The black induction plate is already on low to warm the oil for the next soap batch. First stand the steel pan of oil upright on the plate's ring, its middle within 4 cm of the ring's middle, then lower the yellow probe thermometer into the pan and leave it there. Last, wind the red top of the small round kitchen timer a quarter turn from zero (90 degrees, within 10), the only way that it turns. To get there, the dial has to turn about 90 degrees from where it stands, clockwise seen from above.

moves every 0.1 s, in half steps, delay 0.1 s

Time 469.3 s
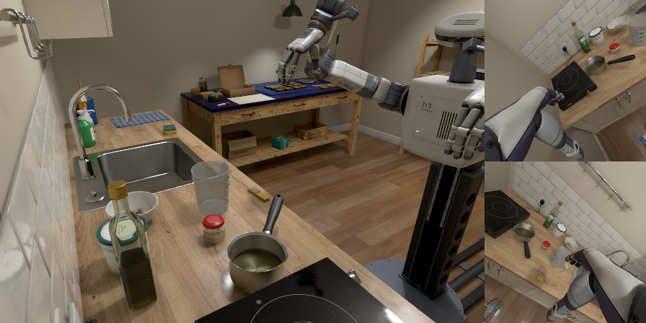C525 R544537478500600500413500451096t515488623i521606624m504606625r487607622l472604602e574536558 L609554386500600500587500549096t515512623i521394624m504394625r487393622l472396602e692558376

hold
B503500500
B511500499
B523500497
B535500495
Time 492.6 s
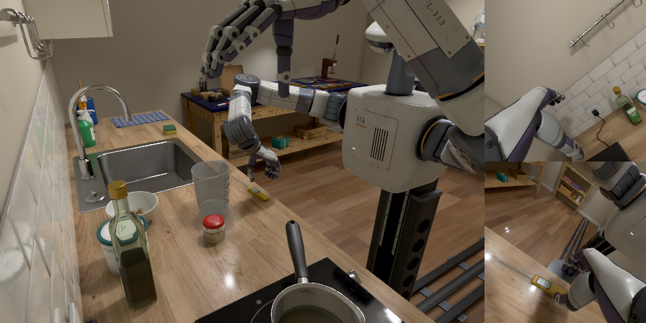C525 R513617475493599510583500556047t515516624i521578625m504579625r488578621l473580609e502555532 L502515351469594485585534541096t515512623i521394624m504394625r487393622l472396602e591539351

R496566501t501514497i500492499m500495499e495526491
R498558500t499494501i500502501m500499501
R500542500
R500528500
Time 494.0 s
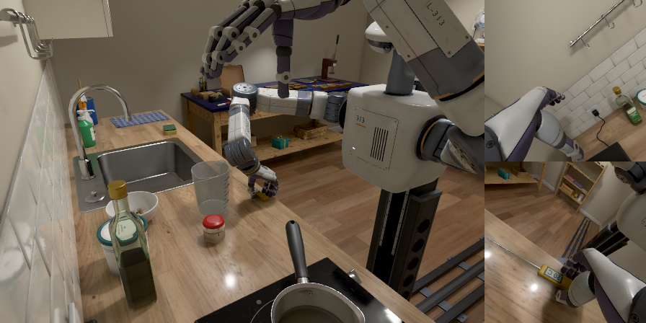C525 R512633475493599510582500557034t515522625i521571626m504572626r488572621l473575609e501563530 L502515351469594485585534541096t515512623i521394624m504394625r487393622l472396602e591539351

Rt500505500i500494500m500494500r500496500l500496500
Rt500505500i500494500m500494500r500496500l500495500
Rt500500499i500499500m500497500r500496500l500495500
Rt501514496i499492497m500497498r500491500l500491500
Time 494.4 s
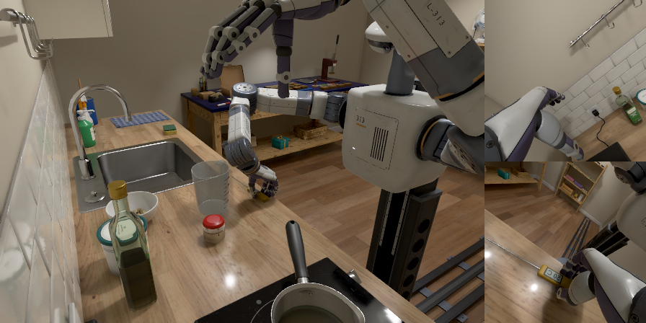C525 R512633475493599510582500557023t515526625i521564626m504565626r488567621l473569609e501563530 L502515351469594485585534541096t515512623i521394624m504394625r487393622l472396602e591539351

Rt502527491i499487495m501495497
Rt504536486i499482493m501492496r500496499
Rt503534486r501495498
R500488500i500480493m500492497l500499500
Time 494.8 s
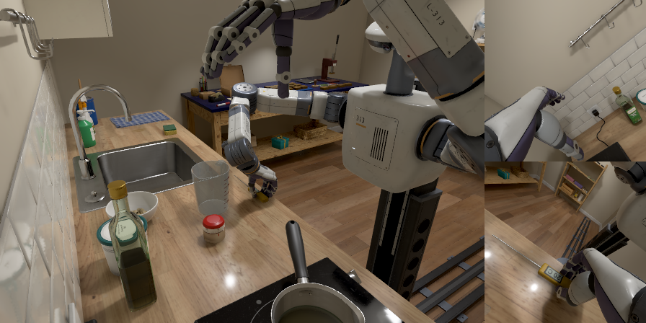C525 R512633475493599510582500557021t516528624i521564626m504563625r487562622l473561609e501563530 L502515351469594485585534541096t515512623i521394624m504394625r487393622l472396602e591539351

R500468500r501496499
R500438500t501532486
R500410500i498479492m500491496e507454507
R500392500e513430504
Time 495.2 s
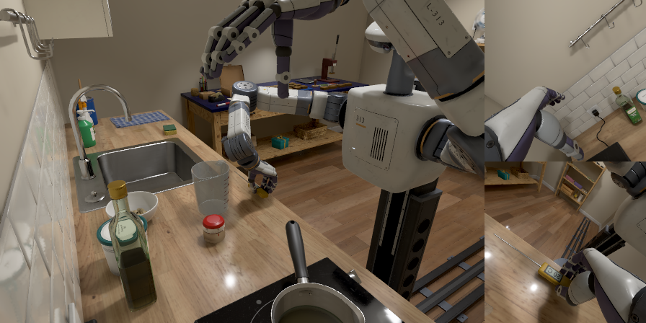C525 R512627475493599510582500557020t517529624i522565626m504564625r488562622l473560609e501560531 L502515351469594485585534541096t515512623i521394624m504394625r487393622l472396602e591539351

R500388498e516422502
R502400500e516436502
R500420500e514452502
R500450500t500532487r500495498
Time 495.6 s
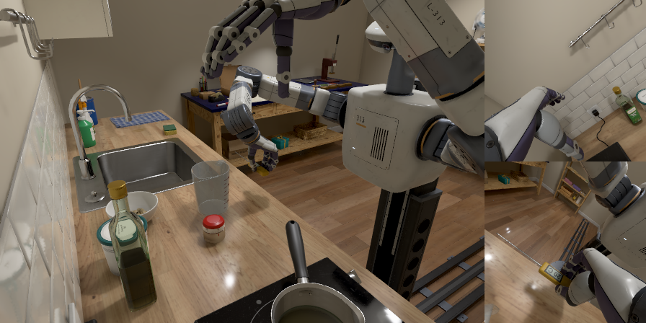C525 R512605475493599510582500557020t517530624i520565626m503563625r488562622l473560609e504547532 L502515351469594485585534541096t515512623i521394624m504394625r487393622l472396602e592538350

R498478500
hold
hold
hold
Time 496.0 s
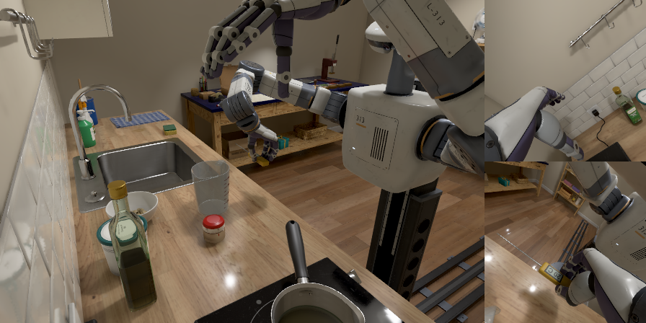C525 R512599475493599510582500557020t517529624i520565626m503563625r487561621l473560609e505543532 L502515351469594485585534541096t515512623i521394624m504394625r487393622l472396602e591539351

R500478484497510496500t499532487m501492497
R498452468495522495500
R494432454495532493500
R493426450493538491500e507474481
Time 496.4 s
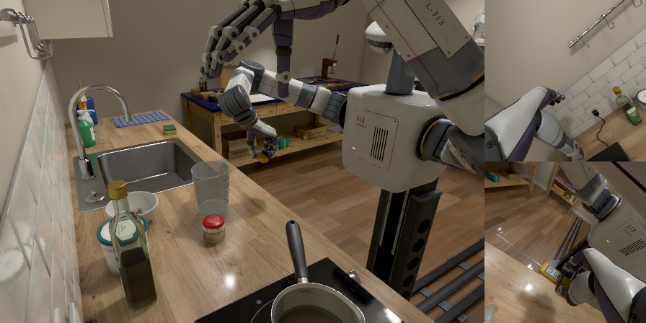C525 R512593471496600508587499549020t516529624i520565626m504563625r487562621l473560609e505542531 L502515351469594485585534541096t515512623i521394624m504394625r487393622l472396602e591539351

R492424447492540489500e509472479
R494426444491540491500t498532487e507476477
R494430440491538491500e506478473
R493432436491540493500e506480471
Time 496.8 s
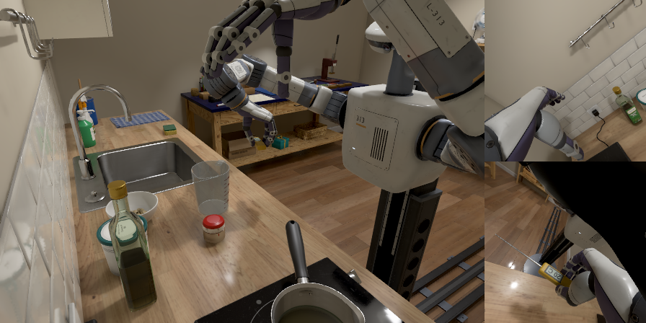C525 R511578460505600503597495524020t516529624i520564626m504564625r487562621l473560609e507537526 L502515351469594485585534541096t515512623i521394624m504394625r487393622l472396602e591539351

R492440430491540493500e508480469
R493446424489540493500
R493452422487538494500e497504464
R493456420487538496500e491522463
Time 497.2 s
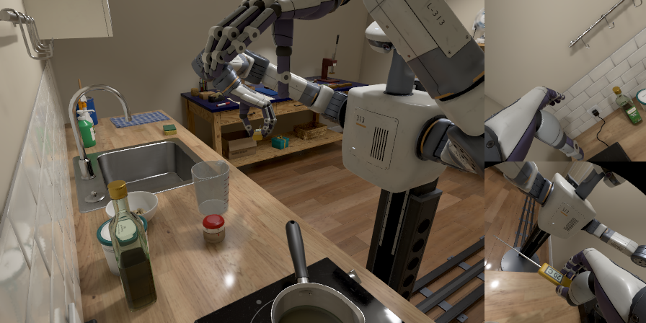C525 R510567448509600496600491500020t515529624i520564626m504564625r487562621l473560609e508533520 L502515351469594485585534541096t515512623i521394624m504394625r487393622l472396602e591539350

R490462417487540496500e487536462
R492466414488540498500e488538459
R494472414488540498500e490534459
R494474414488538498500e496524460
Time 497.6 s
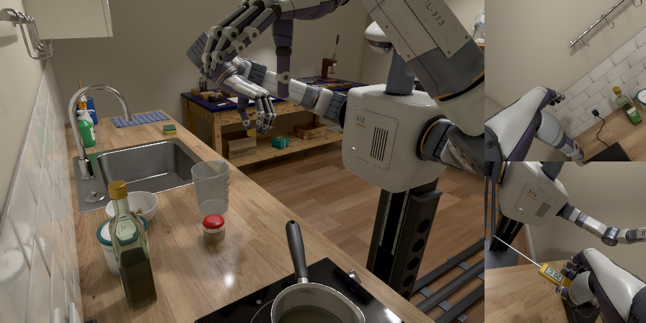C525 R508558429509598484595487471020t515529624i520564626m504564625r487562621l473560609e506539512 L502515351469594485585534541096t515512623i521394624m504394625r487393622l472396602e591539351

R493478410486540500500e498516458
R493482410486538500500e505504465
R493486408486540502500
R493488408488540502500
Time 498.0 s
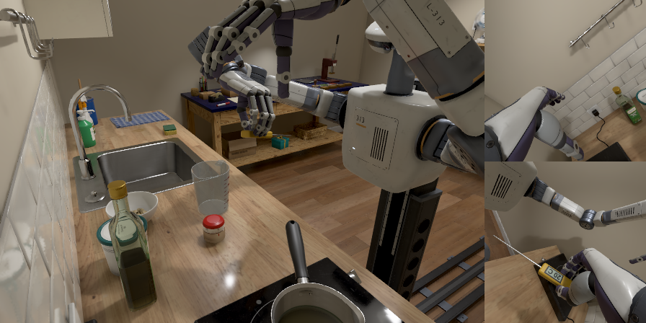C525 R506554410505596474584482448020t515529624i520564626m504564625r487562621l473560609e506543504 L502515351469594485585534541096t515512623i521394624m504394625r487393622l472396602e591539351

R495494408488538504500
R497498406486540504500
R495504408487540506500e514484472
R495508408487540506500e518480469
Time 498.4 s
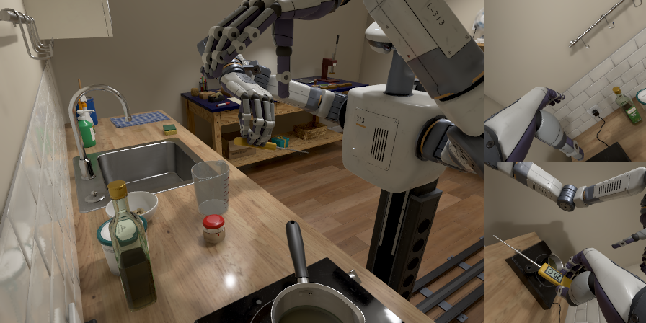C525 R505553394496594467569479431020t515529624i520564626m504564625r487562621l473560609e508541496 L502515351469594485585534541096t515512623i521394624m504394625r487393622l472396602e591539351

R495514408489538508500
R495518408489538510500
R495526408489540510500
R495530410489540510500
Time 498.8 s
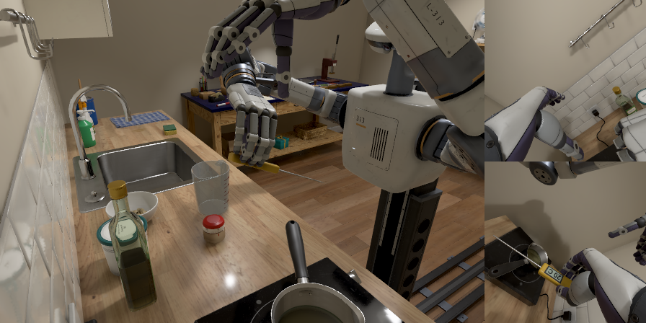C525 R503555373481591463547475415020t515529624i520564626m504564625r487562621l473560609e513538488 L502515351469594485585534541096t515512623i521394624m504394625r487393622l472396602e591539351

R496536414490540512500
R496540416490540512500e538494438
R496546416491540511500e541512430
R499552419493538511500e542528423
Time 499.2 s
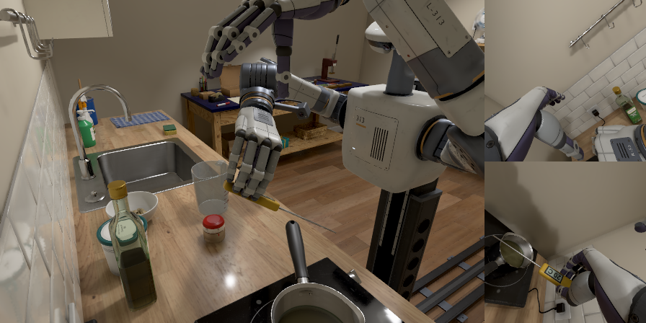C525 R502562355466587464523471407020t515529624i520564626m504564625r487562621l473560609e519536477 L502515351469594485585534541096t515512623i521394624m504394625r487393622l472396602e591539351

R500562427493536511500e542538425
R503570437493532511500e539546434
R507574461497520508500t498532487r501494498e520550457
R513574480e501552478
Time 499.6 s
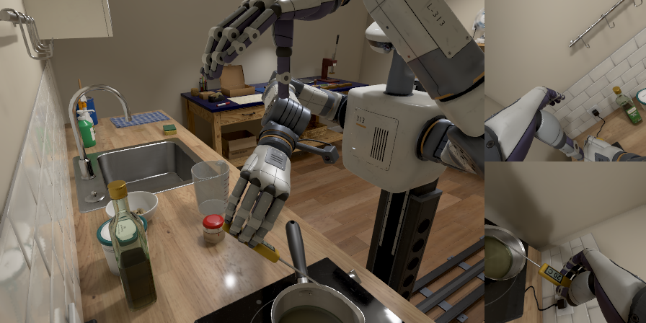C525 R502574341454583470503467406020t515529624i520564626m504564625r487562621l473560609e527543463 L502516351469594485585534541096t515512623i521394624m504394625r487393622l472396602e591539351

R515572492e487560494
R515570494498500502500e485562496
R515558494e489558495
R512540496e493542495
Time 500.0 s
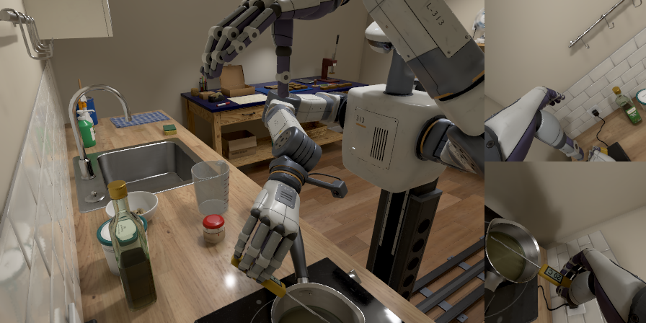C525 R505589339452582470502467406020t514529624i520564626m504564625r488563622l473560609e527555459 L502515351469594485585534541096t515512623i521394624m504394625r487393622l472396602e591539351

R512526496e498528498
R506516499
R504508499
hold
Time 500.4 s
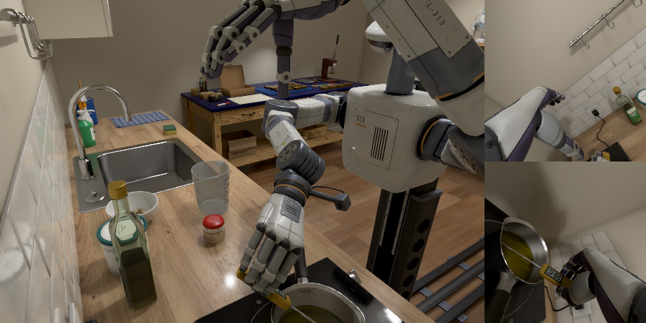C525 R507593339451582470502467406020t514529624i520564626m504564625r488563622l473560609e526561459 L502515351469594485585534541096t515512623i521394624m504394625r487393622l472396602e591539350

hold
hold
Rt499517495i500490497m500496499r500497499
Rt501500500i500499500m500499500r500499500
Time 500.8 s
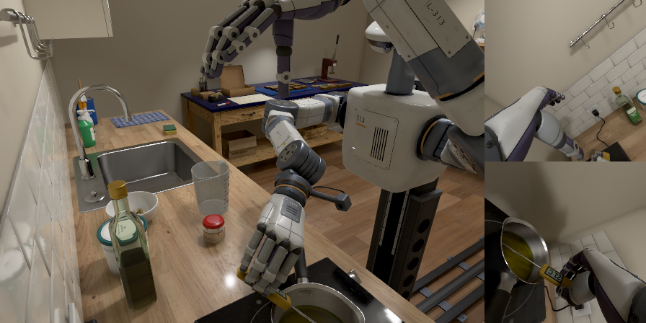C525 R507593339451582470502467406020t514529624i520564626m504564625r488563622l473560609e526561459 L502515351469594485585534541096t515512623i521394624m504394625r487393622l472396602e592539350

Rt500498500i500502500m500502500r500502500l500502500
Rt500496500i500504500m500504500r500504500l500505500
Rt500491499i500510499m500509499r500511500l500515500
Rt500488499i500513499m500512499r500511500l500514500
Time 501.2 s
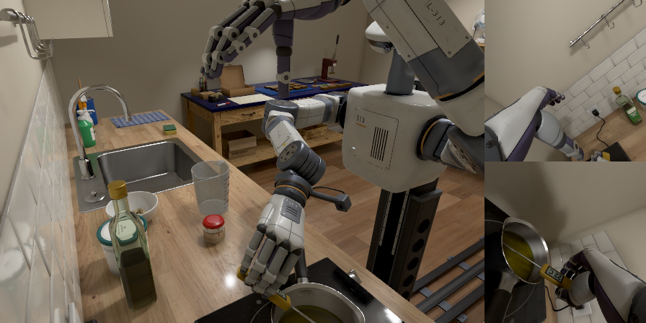C525 R507594339451582470502467406028t514525624i520568626m503567625r487566622l473564609e526561459 L502515351469594485585534541096t515512623i521394624m504394625r487393622l472396602e592539350

Rt500492500i501508500m501508500r500509500l500511500
Rt500497500l500507500
hold
Rt501501500i500499500
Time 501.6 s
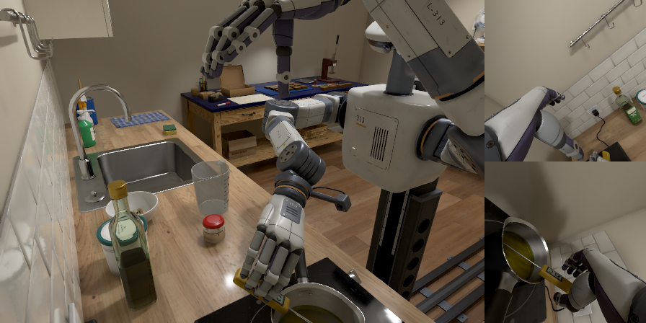C525 R507594339451582470502467406047t514516624i521578626m504577625r487577622l473579610e526561459 L502515351469594485585534541096t515512623i521394624m504394625r487393622l472396602e592539351

hold
hold
R507488505t500488500i500512500m500512500r500512500l499511499
R516472512t500484500i500516500m500517500r500515500l499515498
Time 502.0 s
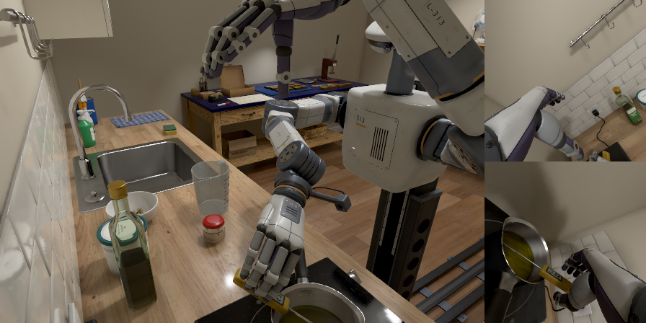C525 R507594339451582470502467406047t515516624i521577626m504577625r487578622l473580610e526561459 L502515351469594485585534541096t515512623i521394624m504394625r487393622l472396602e591539350

R523456523502500498500m500514500r500514500
R524452539503502495500
R503472562505502491500t500498500
R477502582508502485500l500502499e447488568
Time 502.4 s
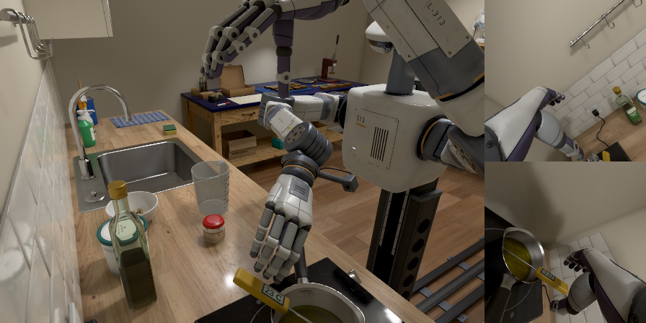C525 R511585345453583471501468405078t515501624i521593626m504593625r487594622l472593608e523556462 L502515351469594485585534541096t515512623i521394624m504394625r487393622l472396602e591539350

R457524593512504482500e444498577
R453528596511504480500e447504582
R457530593511504480500e453512579
R457528593511504480500e457514583
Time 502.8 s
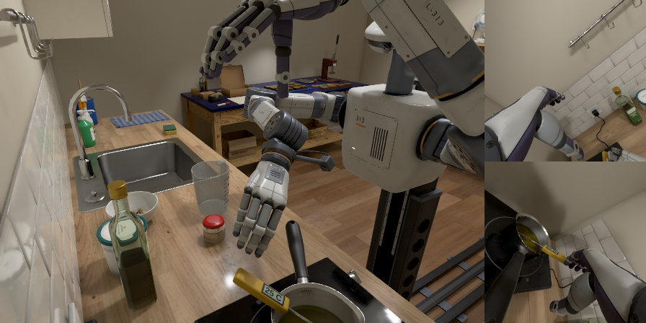C525 R504589363462590478495474403078t515500624i521593626m504593625r487594622l473593608e513555477 L502516351469594485585534541096t515512623i521394624m504394625r487393622l472396602e591539351

R459528593512504482500e464510578
R457530595512504482500
R457530593511504480500
R455528593509504481500
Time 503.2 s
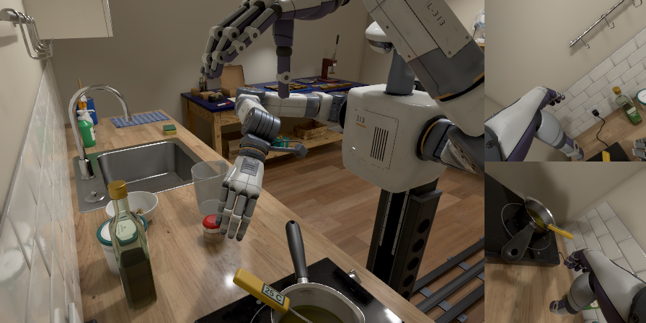C525 R496595382473595486490483402078t515500624i521593626m504593625r487594622l473592608e505558493 L502515351469594485585534541096t515512623i521394624m504394625r487393622l472396602e592539351

R455530593509504481500
R457528593509504481500e486514573
R458528591511504480500
R457528593512504482500
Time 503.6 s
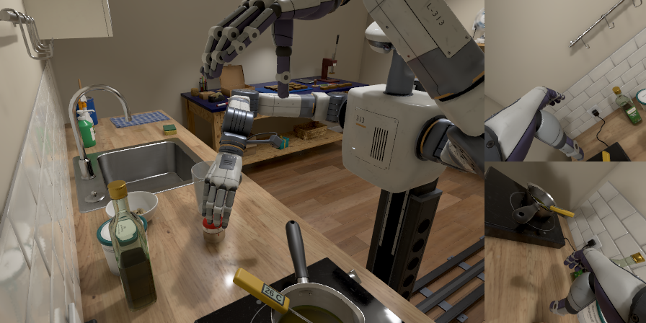C525 R487601401486599492486490402078t515500624i521593626m504593625r487594622l473592608e501562509 L502515351469594485585534541096t515512623i521394624m504394625r487393622l472396602e591539351

R460528586510504482500
R461524580508504485500
R470520561506502487500
R481512537503502492500
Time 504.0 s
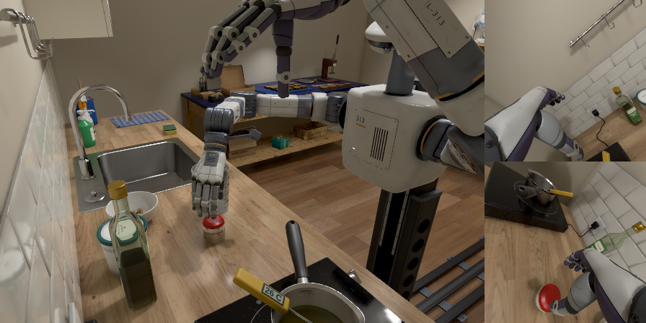C525 R481606417496600498483498402078t515500624i521593626m504593625r487594622l473592608e500566522 L502515351469594485585534541096t515512623i521394624m504394625r487393622l472396602e591539351

R492506517
R499502504502500500500
hold
hold
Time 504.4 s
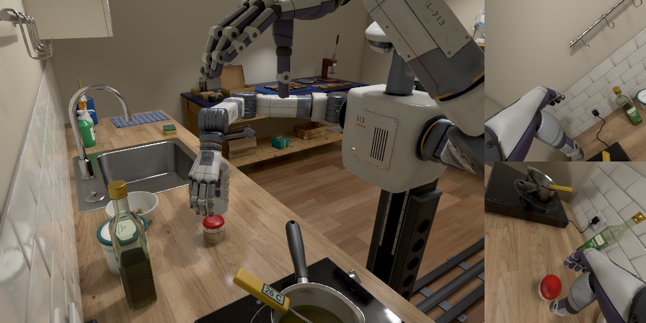C525 R478608422500600500482500402078t515500624i521593626m504593625r487594622l473592608e500568525 L502515351469594485585534541096t515512623i521394624m504394625r487393622l472396602e591539351

hold
R500528500e500504502
R500556502
R500574502
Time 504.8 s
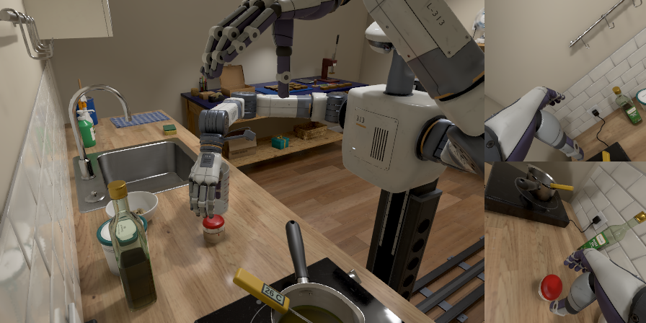C525 R479611422500600500482500402078t515500624i521593626m504594625r487594622l473592608e500568525 L502515351469594485585534541096t515512623i521394624m504394625r487393622l472396602e591539351

R498568500
R500552500
R500530500
R500512500
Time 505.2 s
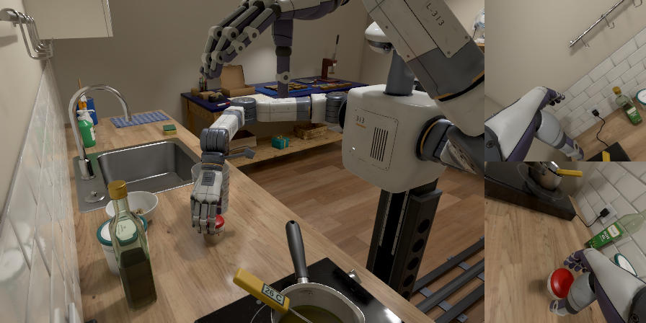C525 R478623422500600500482500402078t515500624i521593626m504594625r487594622l473592608e500574526 L502515351469594485585534541096t515512623i521394624m504394625r487393622l472396602e591539351

hold
hold
hold
Rt500506500i500496500m500495500r500496500l500494501
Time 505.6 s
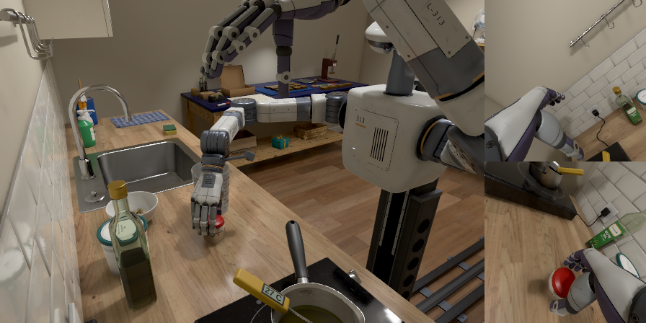C525 R478624422500600500482500402078t515500624i521593626m504594625r487594622l473592608e500575526 L502515351469594485585534541096t515512623i521394624m504394625r487393622l472396602e591539351

hold
Rt500506500i500496500m500495500r500496500l499496500
Rt500506500i500496500m500495500r500496500l499501499
Rt500505500i500496500m500495500r500496500
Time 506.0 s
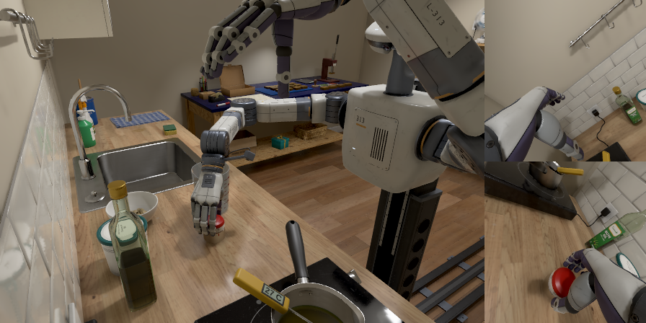C525 R478624422500600500482500402067t515507624i521588626m504588625r487590622l474583611e500575526 L502515351469594485585534541096t515512623i521394624m504394625r487393622l472396602e591539351

Rt500505500i500496500m500495500r500496500l499503498
Rt500501500i500496500m500495500r500496500l499503498
Ri500495500m500495500r500495500l499503498
Ri500495500m499500500r500495500l499508498
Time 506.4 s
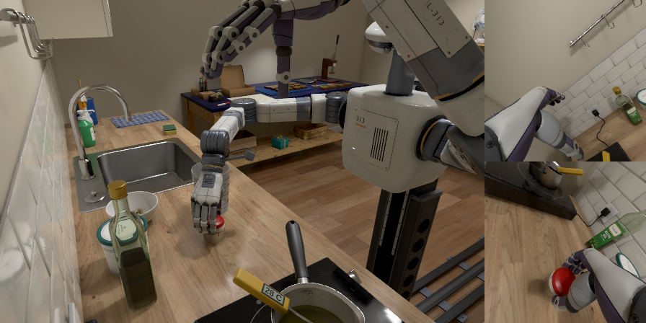C525 R478624422500600500482500402059t515510624i521583626m504583626r487584622l474583611e500575526 L502515351469594485585534541096t515512623i521394624m504394625r487393622l472396602e591539351

Ri500495500m500501500r500495500
Rt500507500i500498500m500498499r500495500
Rt501521498i500491499m500493499l500501500
Rt502533494i499485498m500490498
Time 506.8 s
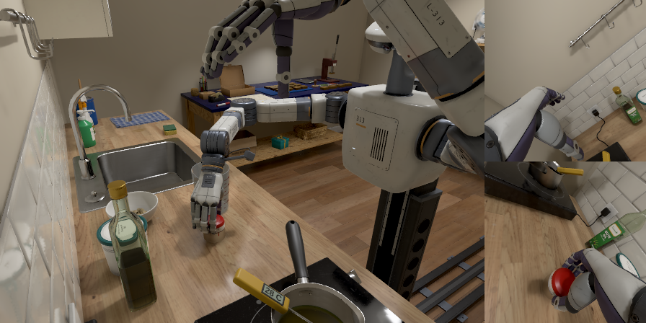C525 R478624422500600500482500402057t515510624i521581626m504582625r487578622l473590609e500575526 L502515351469594485585534541096t515512623i521394624m504394625r487393622l472396602e591539351

Rt502535492i499482497m500489498
Rt502535492i499480497m501488498r500498500l500499500
Rm501487498
Rl500499500
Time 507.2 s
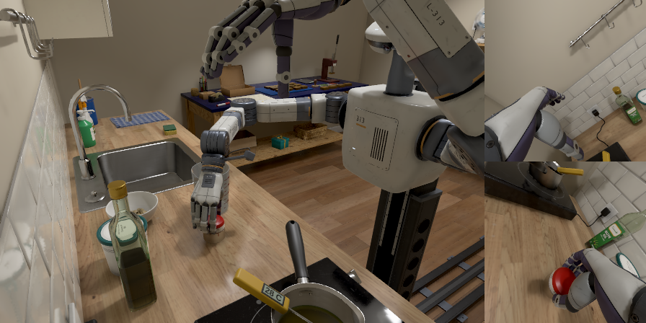C525 R478624422500600500482500402054t515513624i521581626m504582625r487576622l473588609e500575526 L502515351469594485585534541096t515512623i521394624m504394625r487393622l472396602e591539351

Ri500479496l500498500
hold
hold
R500506500l500499500
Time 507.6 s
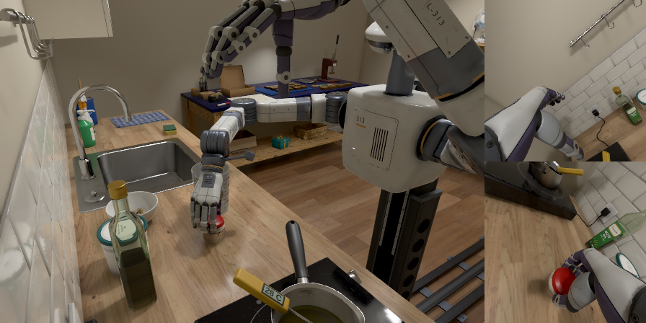C525 R478624422500600500482500402054t515513624i522581626m504582626r487576622l473586609e500575526 L502515351469594485585534541096t515512623i521394624m504394625r487393622l472396602e591539351

R500512500
R500516500
R500520500l500499500
R500522500
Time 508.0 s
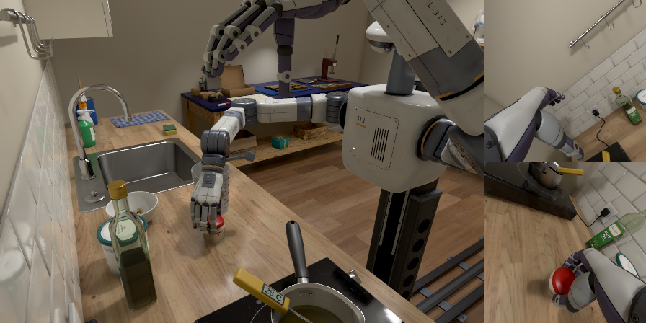C525 R478624422499600499482499402054t515512624i522581625m504582625r487576622l473585609e500575526 L502515352469594485585534541096t515512623i521394624m504394625r487393622l472396602e591539351

R500524500502502498500
R500524500502510498500
R500524500502522498500t503535492i499481497l500499500
R500524500502536498500
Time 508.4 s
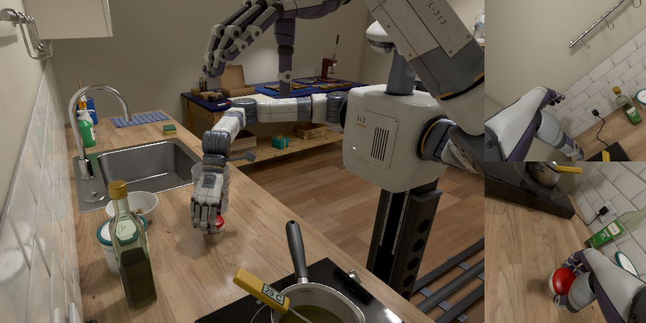C525 R478624422500600499478499403054t513512624i522580625m504582625r487576622l473585609e500575526 L502515352469594485585534541096t515512623i521394624m504394625r487393622l472396602e591539351

R498526500502548498500m500488498r500495499l500499500
R498526500502554498500
R498526502502556500500
R498526502502556498500
